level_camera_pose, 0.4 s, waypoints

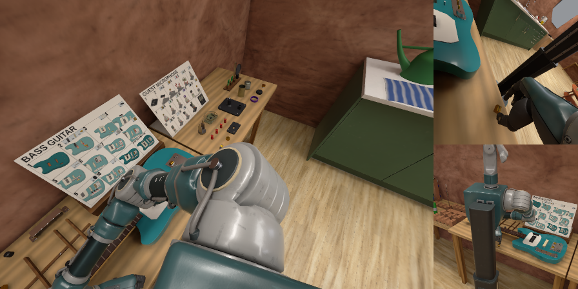R -278 720 -43, 0 100 0, 98 0 21, 19, tips 15 23 124, 15 70 126, 6 43 74, -10 40 66, -21 39 59. Base. Head -74 53. Camera 770, 0 80 60, 100 0 0
R431680239500600500598500521019t500500500i500500500m500500500r500500500l500500500 B500500500 E500500

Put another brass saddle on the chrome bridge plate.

R431685239500600500597500523019t500501501i500498500m500500499
